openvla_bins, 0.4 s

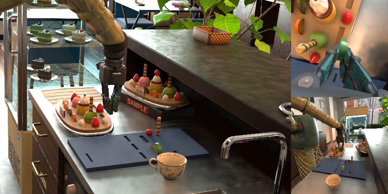R -123 29 1691, -9 94 34, 91 -6 40, 13. Base. Camera 657, 8 -95 -31

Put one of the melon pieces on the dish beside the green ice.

114 138 143 129 128 128 0 128 128 128
